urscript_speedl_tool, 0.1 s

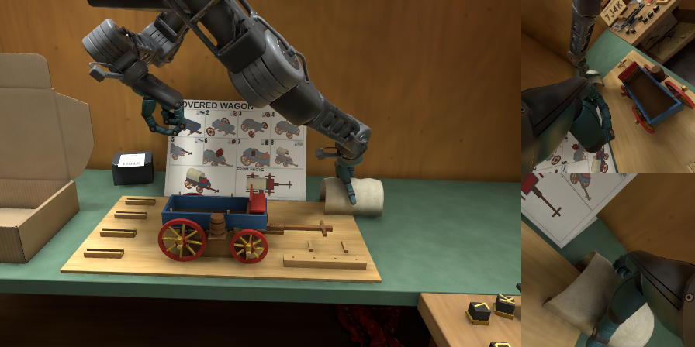R 258 434 963, 25 97 -6, 1 5 100, 96, tips 14 -22 119, 21 115 118, 4 116 120, -12 116 116. L -203 240 819, 0 98 17, -100 -1 1, 0, tips 17 -40 106, 20 -51 108, 7 -44 68, -10 -41 60. Base. Camera 1308, 1 37 93, 100 -3 0

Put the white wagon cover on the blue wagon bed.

speedl(in_tool([0.006, 0.004, 0.030, -0.02, -0.02, 0.05]), a=5) # right
rq_move(0) # right
set_thumb([0.010, -0.006, -0.002]) # right
set_index([0.000, 0.000, 0.000]) # right
set_middle([0.000, 0.000, 0.000]) # right
set_ring([0.000, 0.000, 0.000]) # right
speedl(in_tool([0.000, 0.000, 0.000, 0.00, 0.00, 0.00]), a=5) # left
rq_move(254) # left
set_thumb([0.000, 0.000, 0.000]) # left
set_index([0.000, 0.000, 0.000]) # left
set_middle([0.000, 0.000, 0.000]) # left
set_ring([0.000, 0.000, 0.000]) # left
set_base([0.000, 0.000, 0.00])
